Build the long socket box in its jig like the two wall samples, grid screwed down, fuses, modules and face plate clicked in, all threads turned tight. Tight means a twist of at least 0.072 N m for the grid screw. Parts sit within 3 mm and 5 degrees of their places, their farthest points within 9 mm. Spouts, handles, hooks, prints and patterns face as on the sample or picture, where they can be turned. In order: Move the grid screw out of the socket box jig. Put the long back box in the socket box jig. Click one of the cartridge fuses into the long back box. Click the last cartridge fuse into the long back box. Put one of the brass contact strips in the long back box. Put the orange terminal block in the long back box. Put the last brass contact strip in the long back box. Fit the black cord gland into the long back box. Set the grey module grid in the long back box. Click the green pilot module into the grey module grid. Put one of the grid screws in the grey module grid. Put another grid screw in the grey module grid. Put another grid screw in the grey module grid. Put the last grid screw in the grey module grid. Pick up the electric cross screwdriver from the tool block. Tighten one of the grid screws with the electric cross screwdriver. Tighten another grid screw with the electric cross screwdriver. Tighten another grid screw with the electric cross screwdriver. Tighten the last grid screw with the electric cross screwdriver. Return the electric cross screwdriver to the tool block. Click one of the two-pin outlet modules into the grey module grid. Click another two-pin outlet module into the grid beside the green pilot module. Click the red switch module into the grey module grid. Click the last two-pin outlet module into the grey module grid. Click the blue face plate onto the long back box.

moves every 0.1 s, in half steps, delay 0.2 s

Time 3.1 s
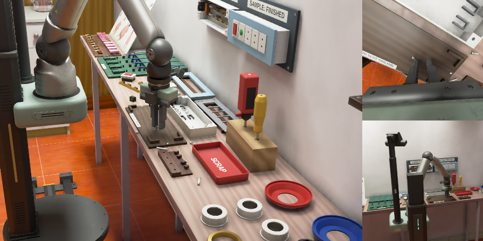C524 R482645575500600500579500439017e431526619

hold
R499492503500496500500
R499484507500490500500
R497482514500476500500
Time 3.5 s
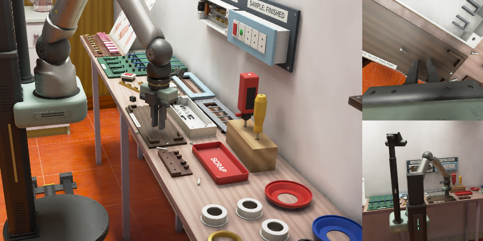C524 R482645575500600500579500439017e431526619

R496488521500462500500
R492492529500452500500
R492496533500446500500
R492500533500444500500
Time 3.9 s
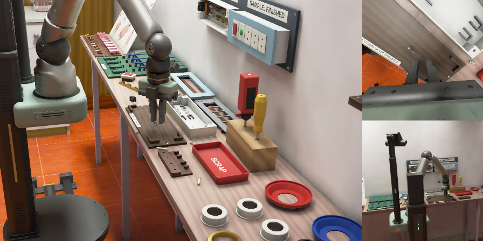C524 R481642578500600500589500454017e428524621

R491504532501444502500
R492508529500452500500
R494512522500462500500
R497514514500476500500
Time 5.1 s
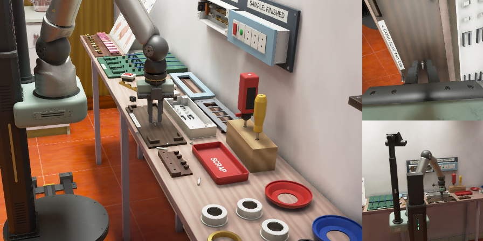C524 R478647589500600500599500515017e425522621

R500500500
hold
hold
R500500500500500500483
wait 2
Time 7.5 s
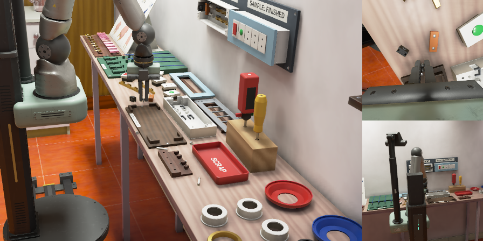C524 R466648635500600499600500506007e415515641

hold
hold
R500500500500500500510
hold
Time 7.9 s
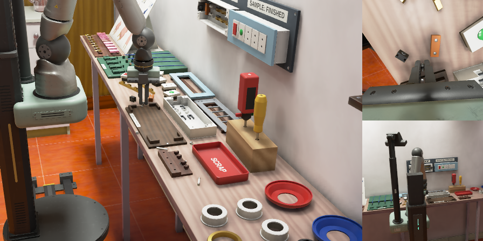C524 R466651636500600500600500505007e417516640

hold
hold
R499498498
R499484498
R502470499
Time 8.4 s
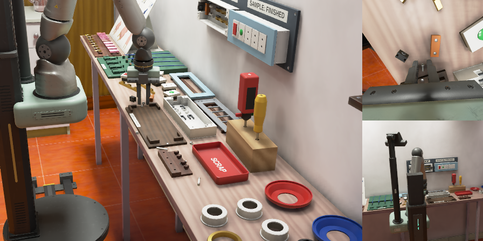C524 R466651636500600500600500505017e417516640

R512458493500498500500
R524450479500494500500
R548454459500490500500
R570462439500486500500
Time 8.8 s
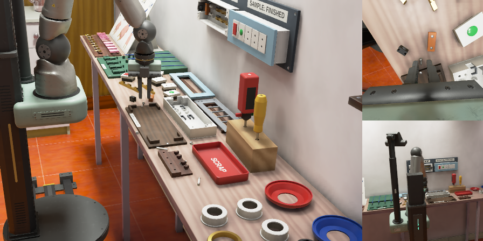C524 R467643634500600500600500506017e412514641

R583476427500482500500
R585486424500482500540
R587498423498482501540
R585504424497482499540
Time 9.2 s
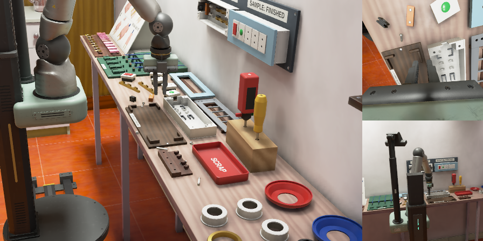C524 R481636622500600500599500516017e416516637

R576512432499484498540
R562518446500486500534
R539520469
R516518487499498498500
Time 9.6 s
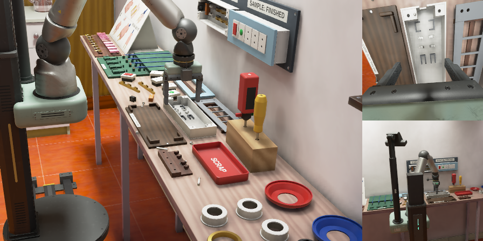C524 R501637604499600500595501531100e430524627

R503510497
hold
hold
R500500500
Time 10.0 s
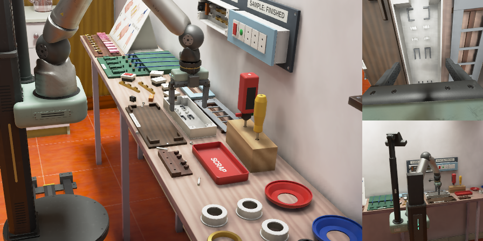C524 R504640601500600500594500533100e436528624

R500504500
R500516500
R500530500
R500532500
R500524500
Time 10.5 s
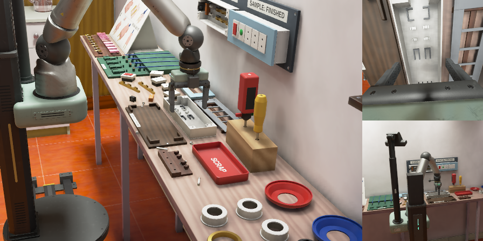C524 R504642601500600500595500533100e436528623

R500512500
hold
hold
R500500500500500500473
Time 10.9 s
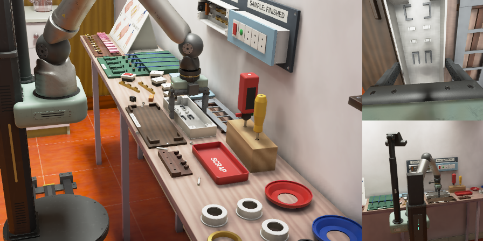C524 R504647601500600500595500533100e439530622

hold
hold
hold
hold
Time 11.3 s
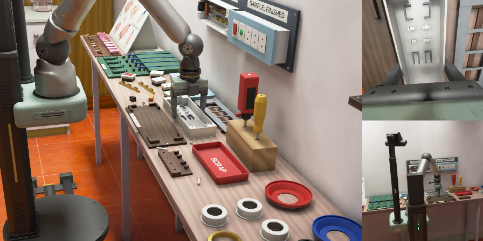C524 R504647601500600500595500533085e439530622

hold
R500490500
R496478500
R479462491
R456454481499500503500
R427462469498500505500
R407478463499500507500
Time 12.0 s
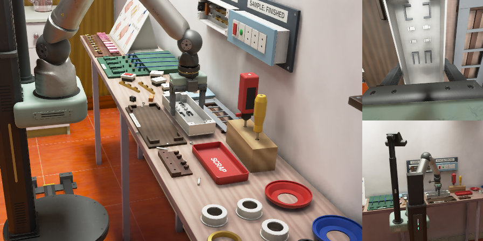C524 R502643601500600500594500533085e435528623

R407494463498502505500
R422504467498502505500
R452512479
R479514491
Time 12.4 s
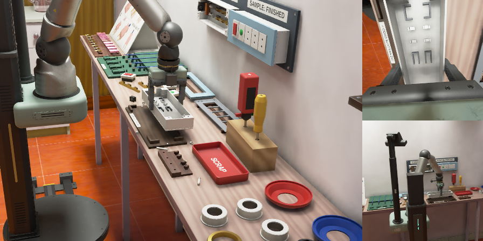C524 R486637594497600499595504532085e424521624

R493508499
hold
hold
hold
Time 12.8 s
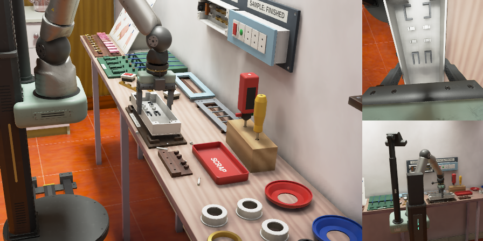C524 R477640590495600498595506532085e422520624

R500502500
R500506500
R500508500
R500508500
R503506501
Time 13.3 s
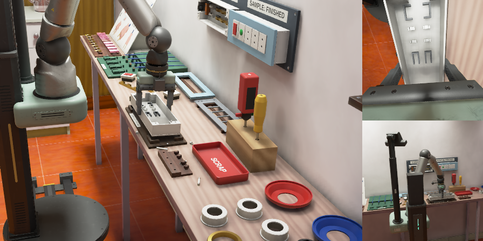C524 R477641590495600498595506532085e422521623

R503504501
R503502501502500495500
R500502500503500490500
R499504498503500492500
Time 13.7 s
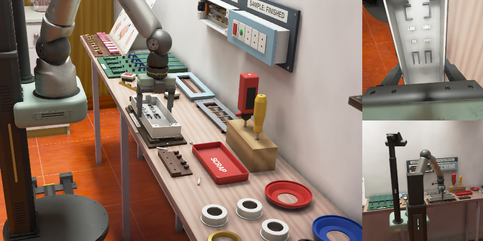C524 R477642590495600498595506532085e423521623

R500508500
R500510500
R500510500
R500506500
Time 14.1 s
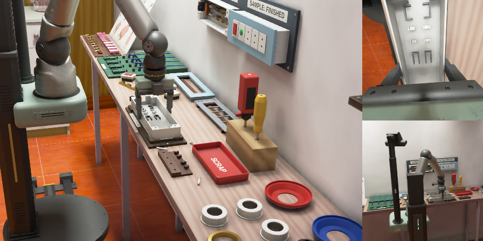C524 R477643590500600500595500532085e422521622

hold
hold
R500502500500500500515
hold
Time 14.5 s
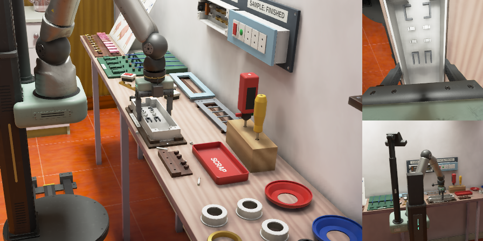C524 R477645590500600500595500532085e423522621

hold
hold
R500496500
R500488500
R500480496500504500500
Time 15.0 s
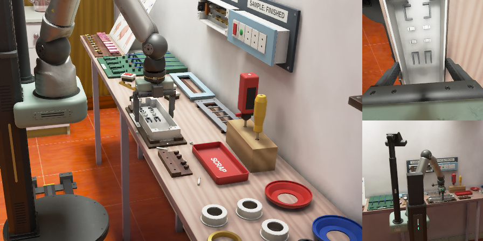C524 R477645590500600500595500532100e423522621

R502472488500514500500
R505468481500530500500
R508472471500546500500
R510478461500558500500
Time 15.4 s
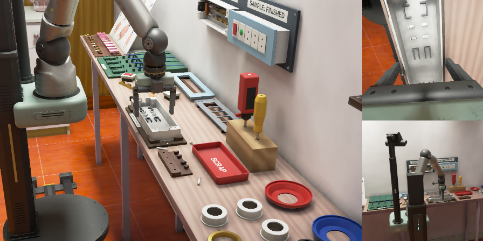C524 R478640589500600500597500524100e421520622

R510482457500562500500
R512486456500564500500
R512490456500564500500
R511492459500564500460
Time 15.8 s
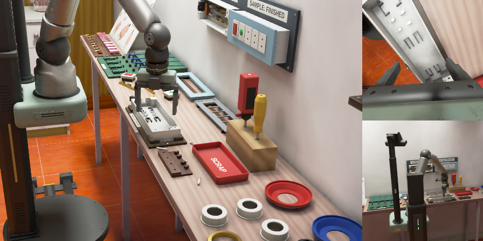C524 R480635580500600500598500480100e422521622

R511494459500562500460
R511494459500562500460
R512496456500564500460
R512498456500564500467
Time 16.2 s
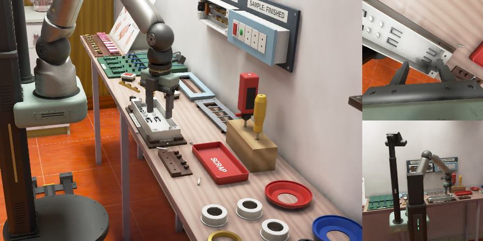C524 R483634570500600500577500436046e426523620

R510502457500564500500
R510502457500564500500
R512504456498564501500
R511510459498562501500
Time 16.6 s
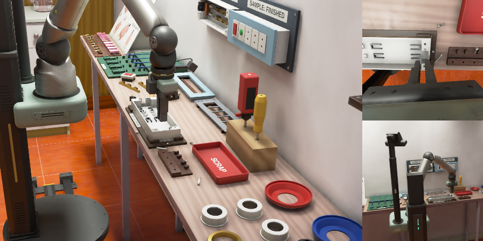C524 R485633561500600501536501407009e431527617

R511516459500562500500
R510524461499556498500
R508538471499542498500
R504546483500526500500
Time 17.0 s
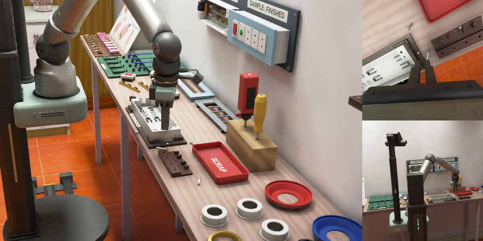C524 R487635552500600500494500400009e438533614

R503550492500512500500
R502540499
R498520501
R498506501
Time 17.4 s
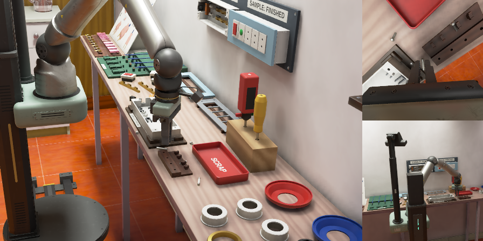C524 R489646548500600500471500404009e443539610

hold
hold
R500512500500498500500
R500522500500496500500
R500516500
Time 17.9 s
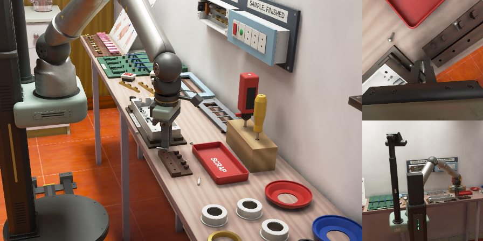C524 R488648548500600500472500404009e444540609

R500504500
hold
R500500500500500500490
hold
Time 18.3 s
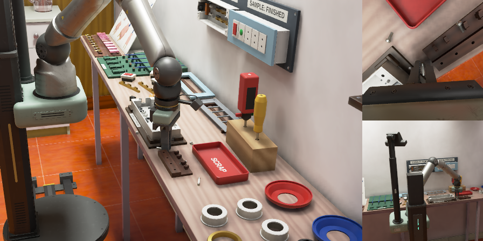C524 R488651548500600500473500404009e445541609

hold
hold
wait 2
R500488500
R502478499500498500500
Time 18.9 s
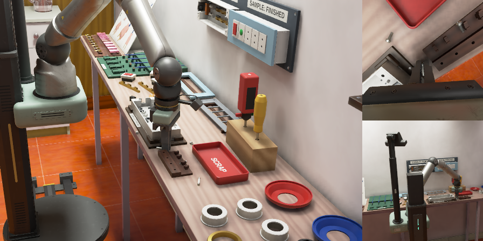C524 R488651548500600500473500404005e445541609

R510478503500490500500
R519484505500478500500
R532492509500462500500
R541500511500450500500
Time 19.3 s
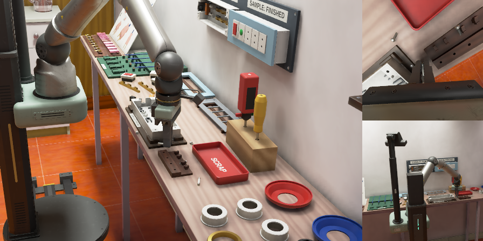C524 R489647548500600500477500403005e444540609

R542510509500450500500
R535516507500458500500
R522520506500474500500
R510520504
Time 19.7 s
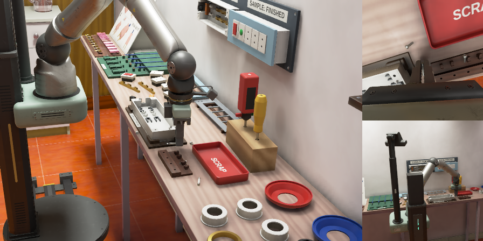C524 R498647550500600500514500401005e445542608

R503512501500498500500
hold
hold
R499500498500500500510
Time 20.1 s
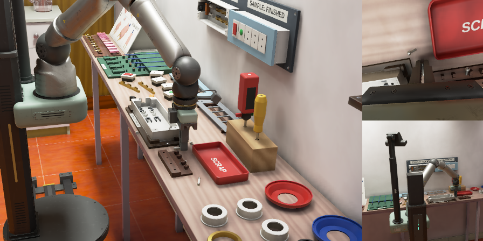C524 R501651551500600500522500403005e447545606

R500500500500500500509
R500500500
hold
R500496500
R500482500e498492512
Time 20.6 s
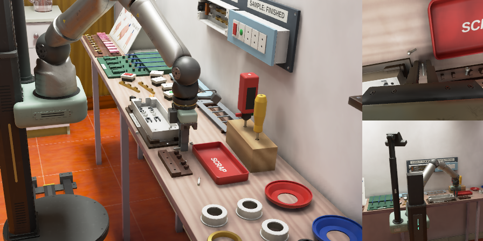C524 R501651551500600500522500403014e447545606

R500466500500498500500
R500466500500484500500
R497476499500468500500
R496486500500454500500
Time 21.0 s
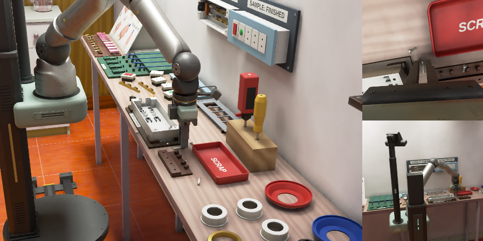C524 R500648551500600500523500403014e447543608

R496492500500442500500
R495496498500438500500
R497498499500438500526
R497500499500438500500
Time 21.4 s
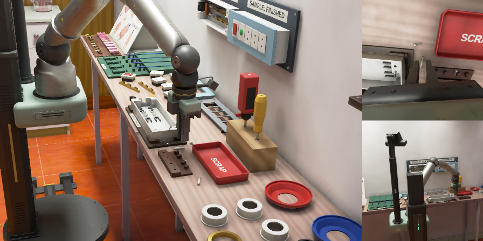C524 R500643551500600500549500413014e443541606

R496502500500438500500
R496504500500436500500
R496504500500436500500
R495506498500438500500
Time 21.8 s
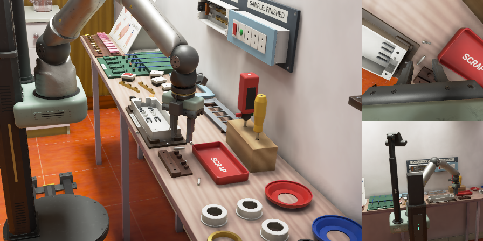C524 R499643551500600500587500451040e440540603

R497508499500440500500
R497510499500444500500
R497510499500454500500
R497512499500472500500
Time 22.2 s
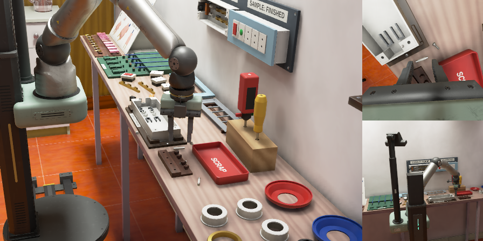C524 R498644550500600500600500492040e437541600

R498514501500486500500
R498510501
hold
hold
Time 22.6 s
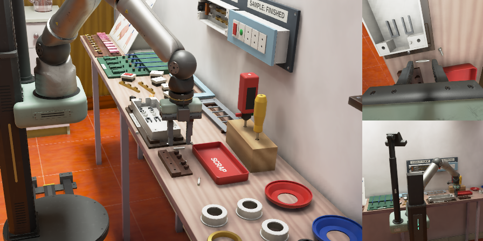C524 R498647550500600500598500522040e436542598

hold
R502512499
R503522501
R501518502
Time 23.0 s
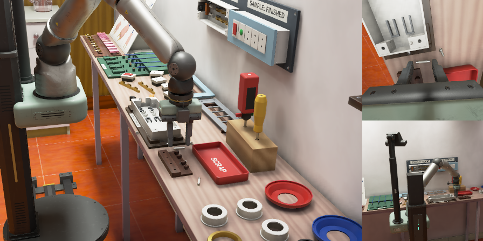C524 R497648550500600500598500522040e436542597

hold
hold
R499500498500498500479
hold
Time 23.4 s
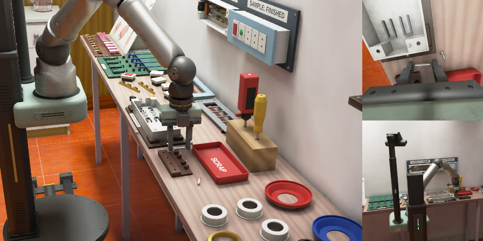C524 R498651550500600500598500522040e437543597

hold
hold
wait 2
R500482500
R501464502500502500500
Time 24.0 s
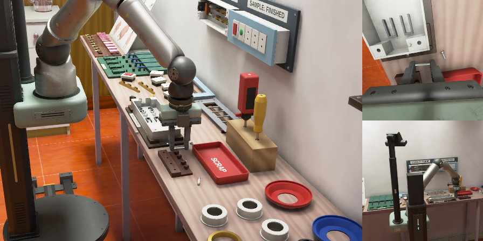C524 R497651550500600500597500523031e437543596

R497450510500508500500
R492444523500516500500
R480446547500534500500
R472456570500554500500
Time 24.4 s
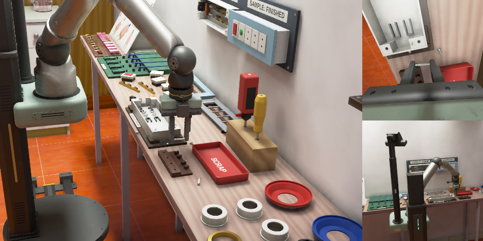C524 R497642552500600500598500518031e435540599

R469470582500562500500
R467484583502562499500
R466494581503562501500
R466500581501562502500
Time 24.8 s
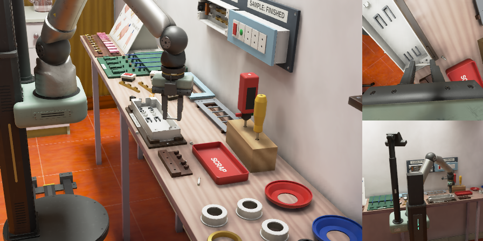C524 R491634567501600499598499478031e429529611

R469506582500562500500
R469512582500564500500
R469518582501564502500
R468522580501560502500
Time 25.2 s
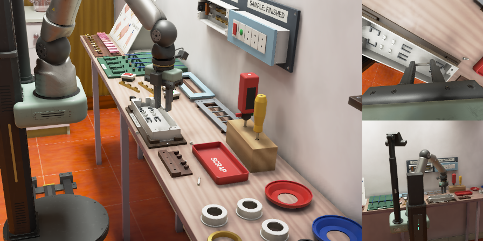C524 R484634586501600499576499435031e424521624

R471526572500554500500
R477530559502546499500
R485530537502528499500
R493524516500512500500
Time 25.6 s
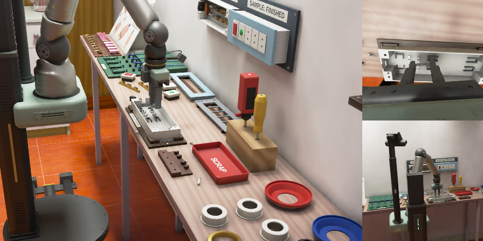C524 R478639601500600499545499411031e420518633

R500512504
R500504500
R499500498500500500500
R500500500
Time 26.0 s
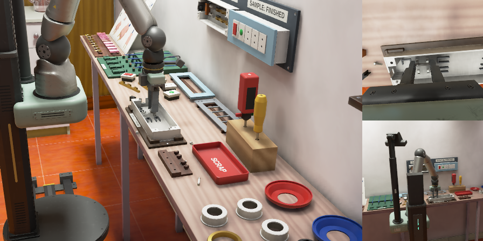C524 R476644606500600500532500405031e422518634

hold
R500506500
R500512500
R500512500
R500510500
R500514500
